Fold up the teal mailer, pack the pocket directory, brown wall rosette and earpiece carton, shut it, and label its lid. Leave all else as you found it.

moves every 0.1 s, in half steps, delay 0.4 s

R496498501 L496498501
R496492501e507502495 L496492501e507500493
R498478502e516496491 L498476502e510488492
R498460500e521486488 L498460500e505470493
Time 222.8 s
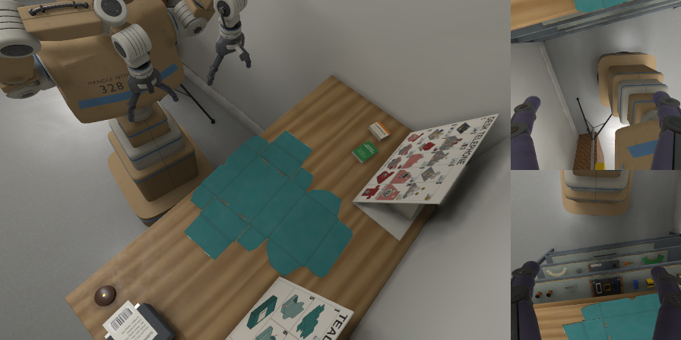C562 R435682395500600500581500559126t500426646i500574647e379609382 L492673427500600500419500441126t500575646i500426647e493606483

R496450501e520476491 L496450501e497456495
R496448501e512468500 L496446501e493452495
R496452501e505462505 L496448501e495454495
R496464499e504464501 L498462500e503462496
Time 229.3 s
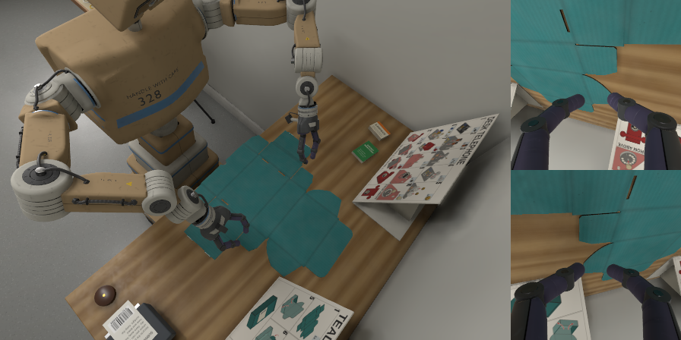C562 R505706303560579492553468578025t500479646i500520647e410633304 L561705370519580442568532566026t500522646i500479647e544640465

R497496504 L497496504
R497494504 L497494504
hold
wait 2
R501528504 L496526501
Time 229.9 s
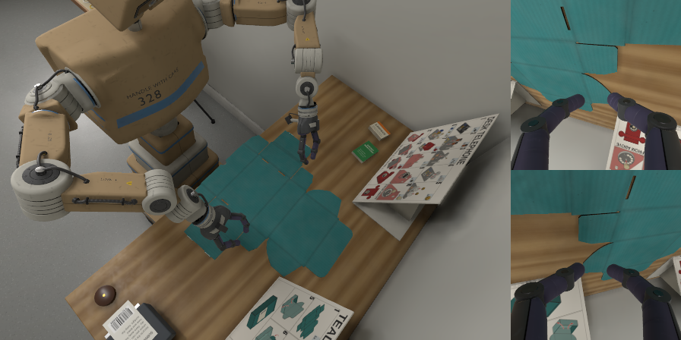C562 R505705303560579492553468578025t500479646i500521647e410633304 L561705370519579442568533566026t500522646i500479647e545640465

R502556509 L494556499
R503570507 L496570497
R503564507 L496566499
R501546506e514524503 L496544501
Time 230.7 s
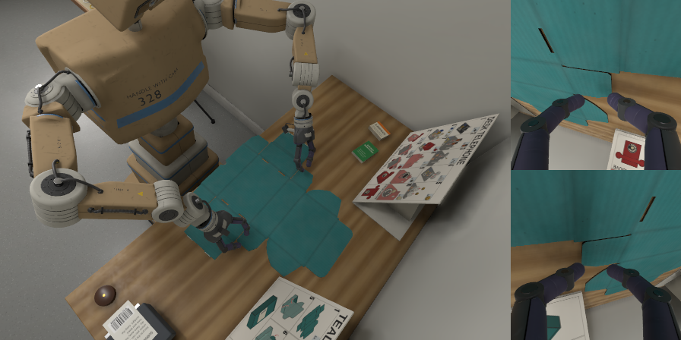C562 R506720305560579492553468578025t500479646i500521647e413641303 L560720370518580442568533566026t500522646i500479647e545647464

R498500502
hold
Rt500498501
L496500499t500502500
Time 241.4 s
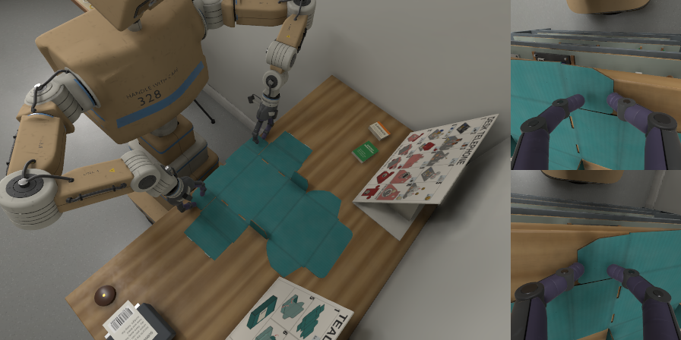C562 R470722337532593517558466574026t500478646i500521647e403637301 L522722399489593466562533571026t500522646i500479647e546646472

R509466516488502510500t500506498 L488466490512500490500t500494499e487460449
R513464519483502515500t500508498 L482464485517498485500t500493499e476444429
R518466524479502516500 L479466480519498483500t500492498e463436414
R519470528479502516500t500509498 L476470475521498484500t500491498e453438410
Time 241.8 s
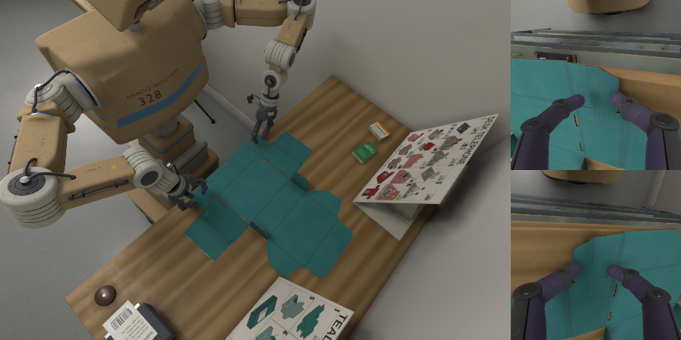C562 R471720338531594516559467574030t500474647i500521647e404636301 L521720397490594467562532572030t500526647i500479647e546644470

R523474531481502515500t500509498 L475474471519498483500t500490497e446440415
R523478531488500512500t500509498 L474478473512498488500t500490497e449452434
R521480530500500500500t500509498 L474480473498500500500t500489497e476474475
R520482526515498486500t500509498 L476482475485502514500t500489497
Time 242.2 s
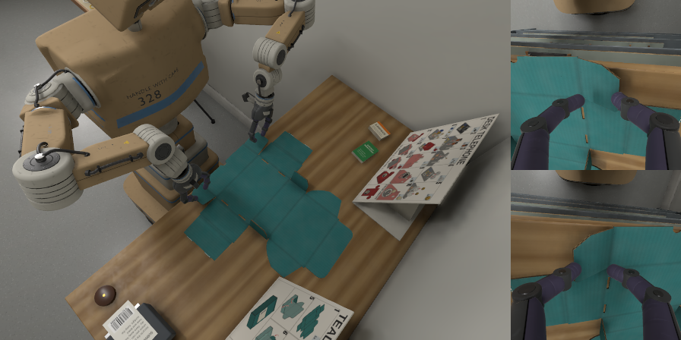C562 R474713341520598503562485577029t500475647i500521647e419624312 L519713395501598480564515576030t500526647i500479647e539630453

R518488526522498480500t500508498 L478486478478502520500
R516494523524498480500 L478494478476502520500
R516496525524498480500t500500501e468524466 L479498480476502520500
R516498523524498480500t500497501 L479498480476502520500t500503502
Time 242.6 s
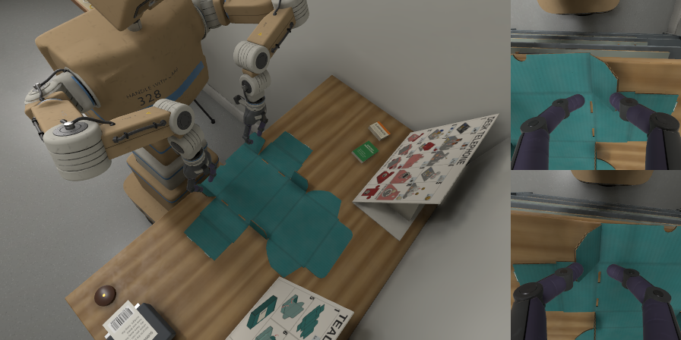C562 R478708346516599497563492577025t500479646i500521647e425621318 L515708390506599485564508577027t500523646i500479647e533623447

R516500523524498480500t500496502 L481502482476502520500t500505503e530550536
R513502519522498482500t500494501 L482504485476502518500t500507502
R502498509515498486500t500495501 L492500497484502511500t500506501
R491494496 L504492509491500506500
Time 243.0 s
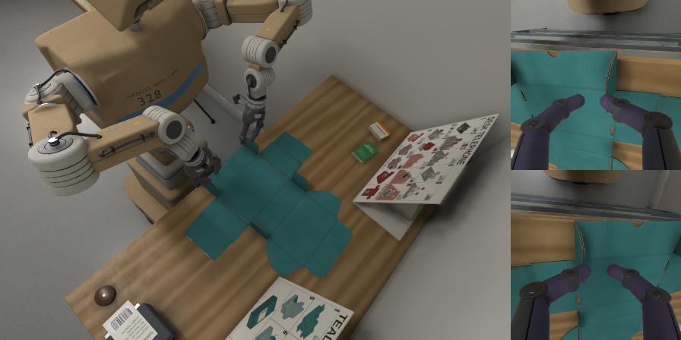C562 R482707351529595513560471575019t500486644i500521647e418626311 L510707384492595470562528573018t500513643i500479647e539629454

R478490478503500496500 L520488526
R466488461 L531488540
R460494454 L536496547
R458504454 L538504550
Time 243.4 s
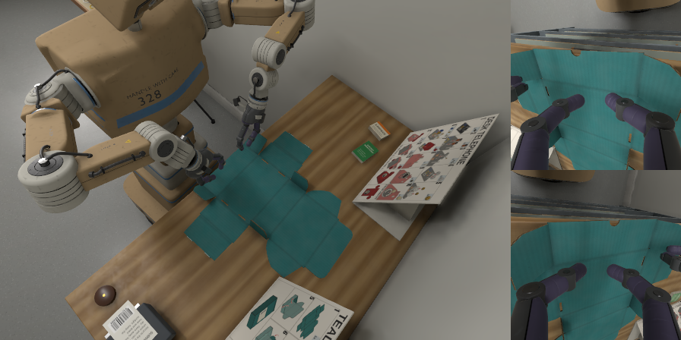C562 R484707354539589525555456571025t500480646i500521647e413631306 L508707382482589458560544567025t500520646i500479647e543636461

R461516456 L536516545
R465526457 L537526543
R472530466 L528530534
R478530476 L522528526
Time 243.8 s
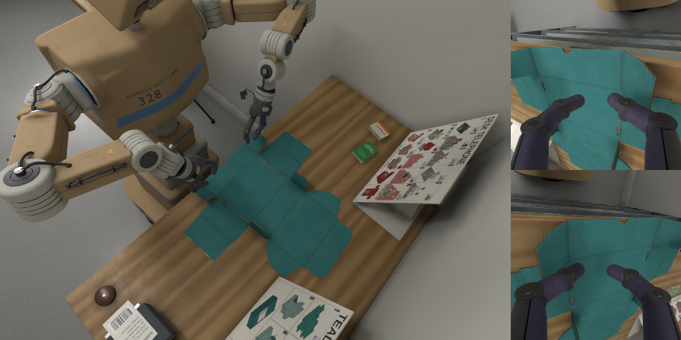C562 R478706346540588526554455571025t500479646i500521647e401633301 L515706390482588456559545567026t500521646i500479647e545637473

R486518487e492506499 L510518514
L503506507500500500500
hold
hold
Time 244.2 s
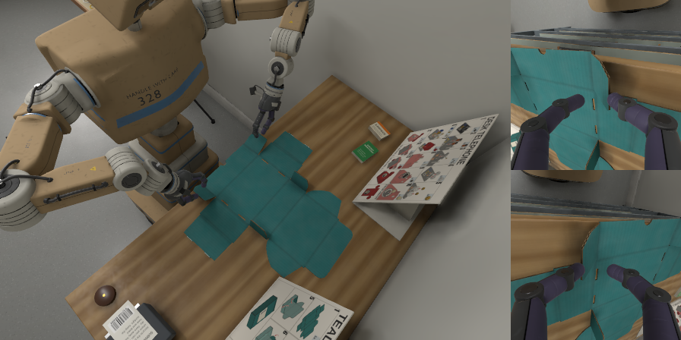C562 R472711338540588526554455571025t500479646i500521647e395637299 L521711397482588457559545567026t500521646i500479647e546641480

R511508516 L483506483e501494474
R525516531 L471514468
R526508533 L472506466
R521492528 L476492473
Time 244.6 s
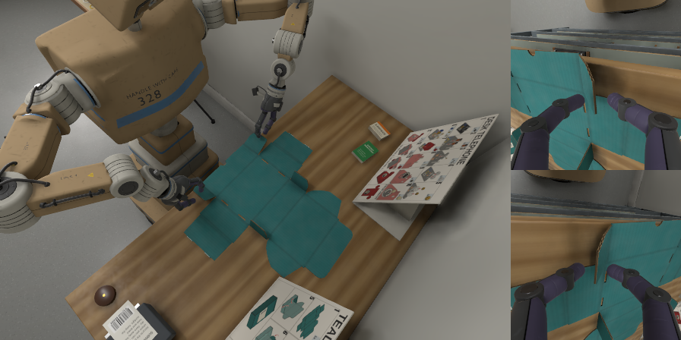C562 R470713336539588526554455571025t500479646i500521647e393637299 L523714399481588457559545567026t500521646i500479647e546643482

R521482528 L474482475
R523482531 L472484473
R526488535 L469488468
R526496535 L469494468
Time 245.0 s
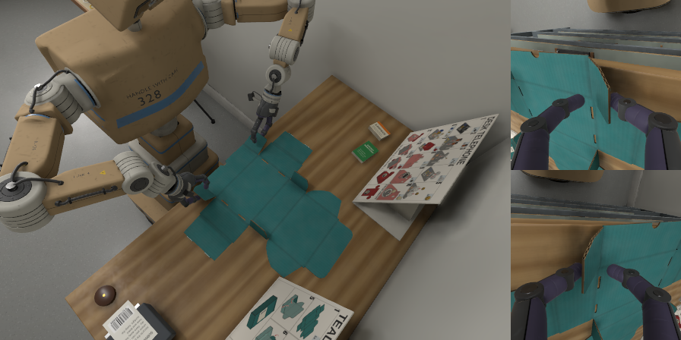C562 R474716341539588526554455571025t500479646i500521647e399638299 L519716394481588457559545567026t500522646i500479647e546642475

R526502535 L471502468
R523510531 L474510473
R521516528 L476516475t500499501
R518518526 L478518478
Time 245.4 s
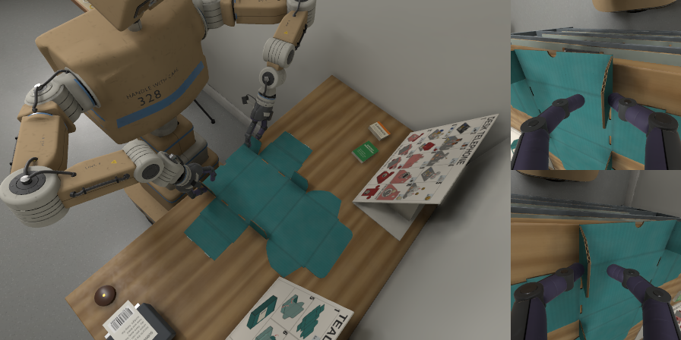C562 R480713348539588526555455571026t500478646i500521647e409636303 L513713387481588457559545567026t500522646i500479647e545641465

R516516523505500497500t500500501e521512508 L479518480495500503500
R513516519507500495500e510514502 L483516483493500505500
R508514512e506518499 L490514490
R501512506 L494512497t500500499
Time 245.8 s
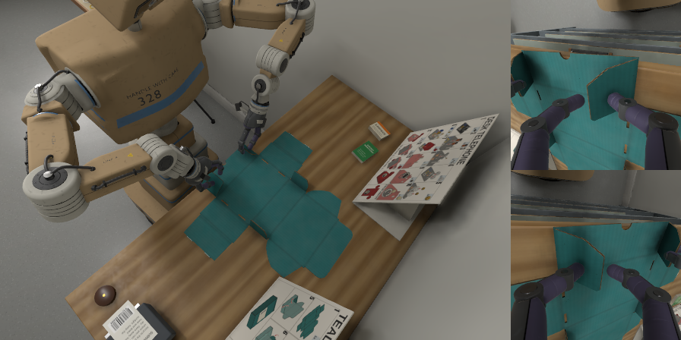C562 R485716354539588526555455571026t500478646i500521647e416638305 L508716381481588457559545567027t500522646i500479647e543643458

R498506502 L498508502t500500499
R498504502
Rt500499500
Lt500503501
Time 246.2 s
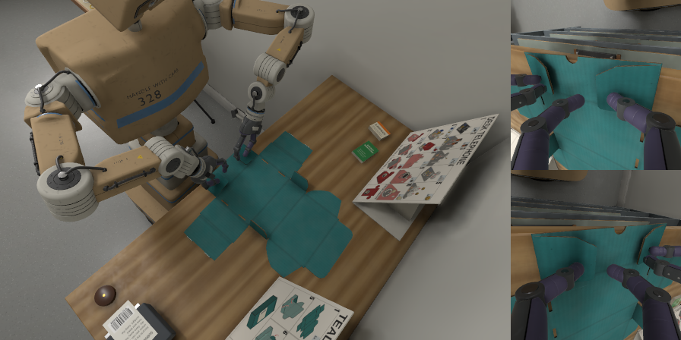C562 R488719357541587529554452569026t500478647i500521647e417640306 L505719378479587455558548566025t500521647i500479647e543646456

R498496500 L500496502
R498466479493500503500t500498500 L519466506505500495500t500504502
R500434453487502506500 L547434509508498489500t500504502
R507430426485502503500t500498500 L575430503507498485500t500503501e492440511
R515450407486502501500t500499500 L593452501505498485500t500500499e495456515
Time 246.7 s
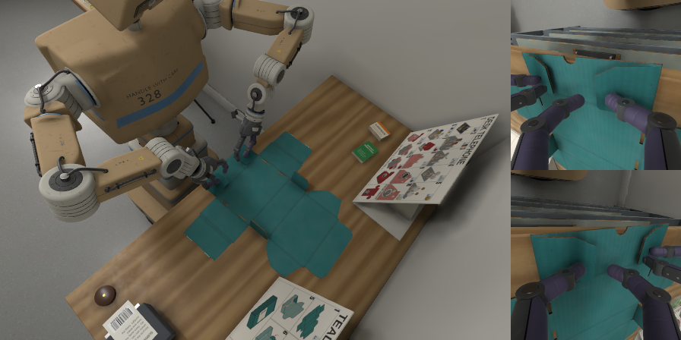C562 R488720357541587528554452570024t500480646i500521647e418641306 L505720378480587454558548566023t500519645i500479647e544646456

R503474397487504502500t500501500 L601474514502498488500t500499499
R483488393489502502500t500501500 L601486535502498490500
R464500396494502501500e449500480 L596498554503498492500t500499500
R453506402496500501500 L586506565
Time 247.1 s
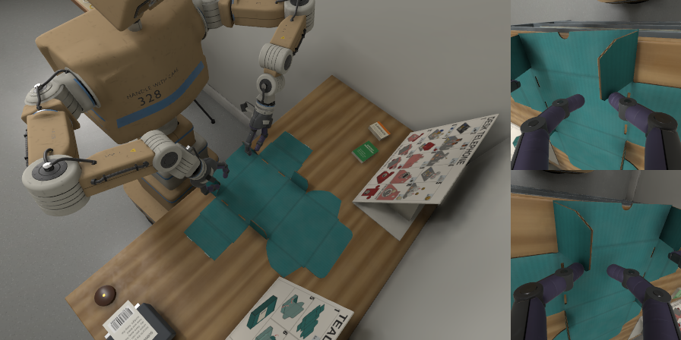C562 R489709345539590521555459573027t500478646i500521647e415633306 L517709378487590458561541568028t500523647i500479647e543638458

R448514409496500501500 L581514568503498496500
R446522415 L575524567
R450534428498502502500 L562534560502500498500
R455538445 L548540551e503516529
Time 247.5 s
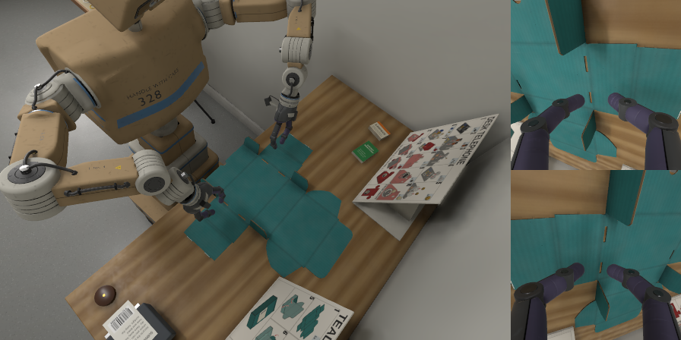C562 R484708320538591515557464574026t500478646i500521647e403631302 L540708388493591460562536570026t500522646i500479647e544636470

R471526468 L525526531
L506506513
R498500502 L499498504
hold
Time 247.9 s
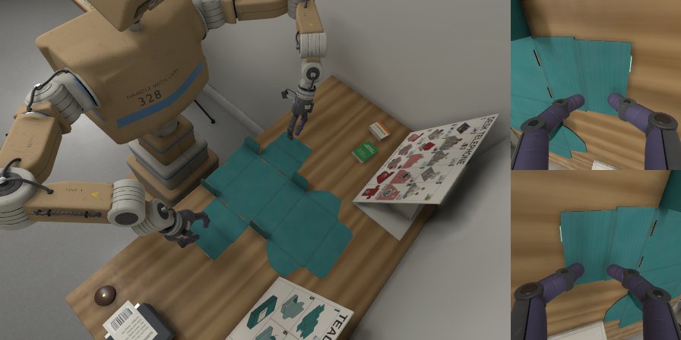C562 R474715305538592514557465574026t500478646i500521647e393636299 L554715401493592461563534570026t500522646i500479647e545640480

R500500502 L498500500
R500512500 L498512500
R500524500 L498524502
R500524502 L498524502
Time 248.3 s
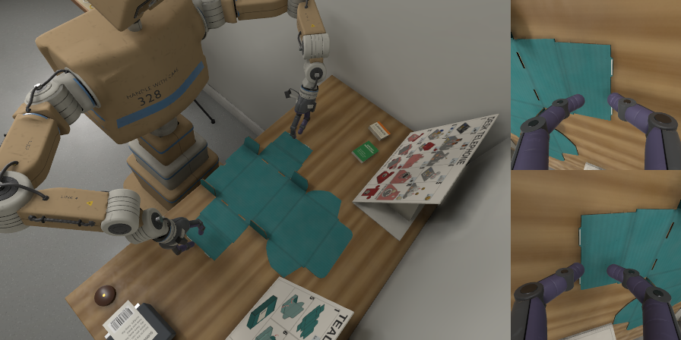C562 R472716303538592513557466574026t500478646i500521647e393637299 L555716402494592461563534570026t500522646i500479647e545640482

R499516504 L498516500
R501510506 L496510497
R503508507 L492508497
R506502509 L491502492
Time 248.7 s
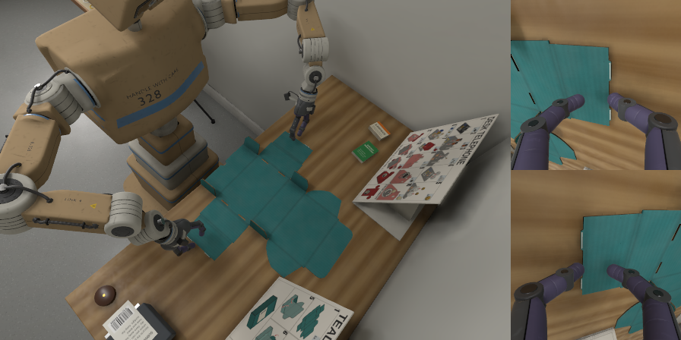C562 R473720303537592513557466574026t500478646i500521647e394639298 L555720402494592461563534570026t500522646i500479647e546642481

R508498512 L488500490
R508498514 L488500490
R508496514 L486498489
R506490511 L487492492t500500501
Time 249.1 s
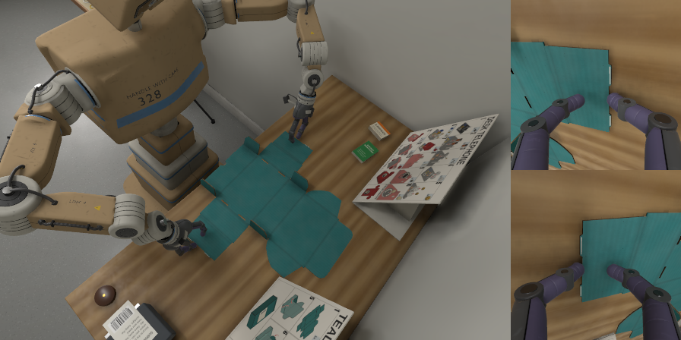C562 R474722304537592513557466574025t500479646i500521647e394640298 L555722401494592461563534570025t500521646i500479647e546643480

R504482511 L489484492
R504472509498500502500t500506499e511480506 L491474492502500498500t500495500
R506466509493500505500t500507499e523472510 L491466492505500495500t500493499
R510464514488500510500t500509498e541466518 L486464489512498490500t500491498
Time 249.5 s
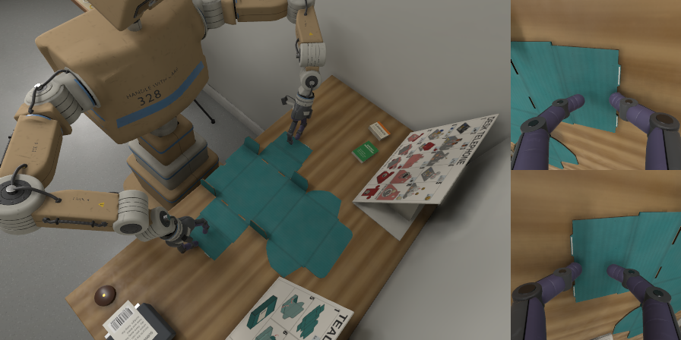C562 R475722306537592513558467575030t500474647i500521647e396640299 L553722399495592462563533571030t500526647i500479647e546643478

R514464521483502515500t500510498e558458527 L483464483517498487500t500490497
R520464526481502517500t500511498 L478464476519498483500t500489497
R521466528479502516500t500512497 L476466473519498483500t500487496
R523472531481502515500t500513497 L473472471517498485500t500487496e468456419
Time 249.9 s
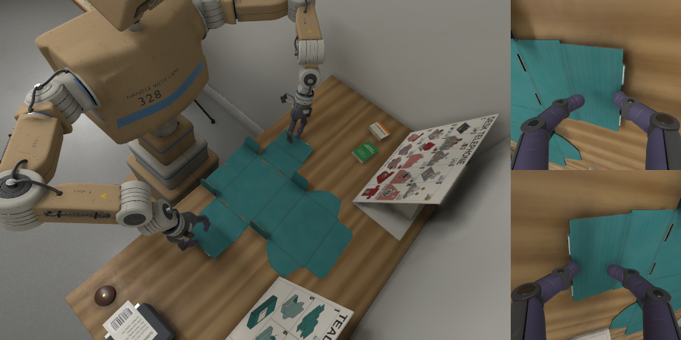C562 R476716307533594508559473576031t500473647i500521647e400634301 L552716398498594466563527573032t500528648i500479647e545638475

R525478531486502512500 L471478470514498488500t500487496e465458426
R525482531t500512497 L471482470t500487497e473474446
R524484533502500498500t500512496 L471484470500500500500t500487497
R524490533507498495500 L471490470493502505500
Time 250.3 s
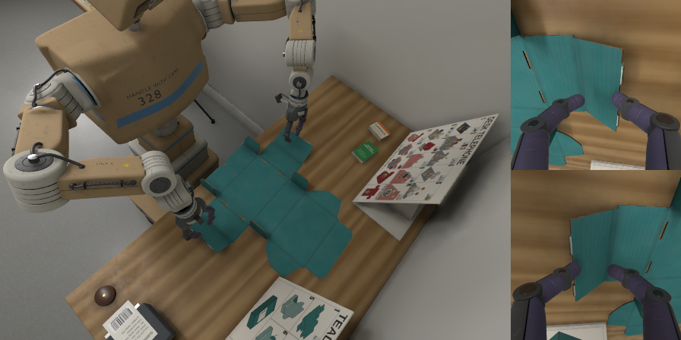C562 R480710311521598492563492577029t500476647i500521647e413625309 L549710394511598481564508576030t500525647i500479647e541629460

R524496533509498494500 L469496470493502507500
R524500535507498493500t500502500 L469502470493500507500
R526502535505500495500t500497502 L467504468493500507500t500501501
R526506537505500495500t500492503 L469508468t500507502
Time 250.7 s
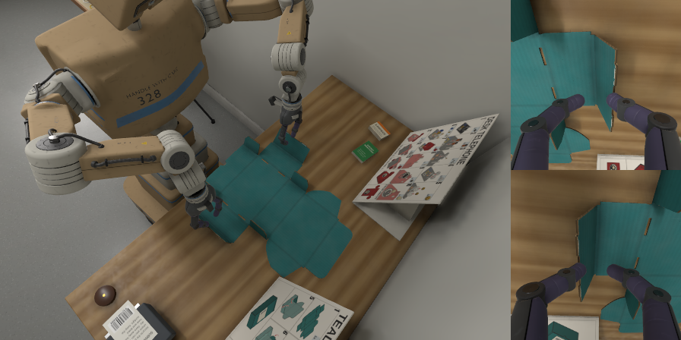C562 R485706317519598491563495577019t500485644i500521647e420623313 L544706388513598483564505577020t500515644i500479647e536625452

R524512535t500492502 L471512470495500503500t500509503
R523522533 L471522470498500500500
R521526530498500500500 L474526473t500504501
R513516519 L482516485502500498500
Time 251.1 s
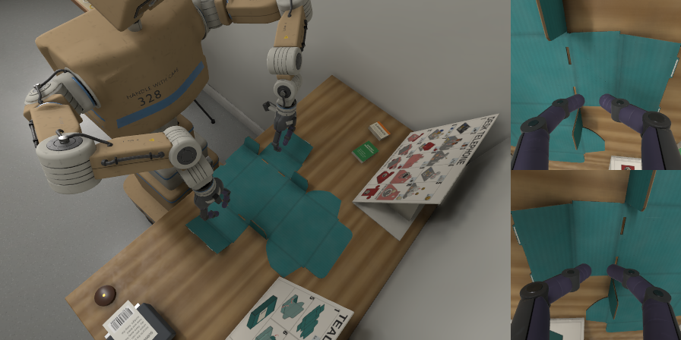C562 R490707324523597495563489577020t500484645i500521647e424625315 L538707381509597479564510576018t500514644i500479647e535627448

R501500504500500500500 L494502499500500500500
R484480485502500498500 L511480518498500502500
R469464468505500495500 L526462535493502505500
R459462456510498492500e434486461 L538462550491502506500e527486572
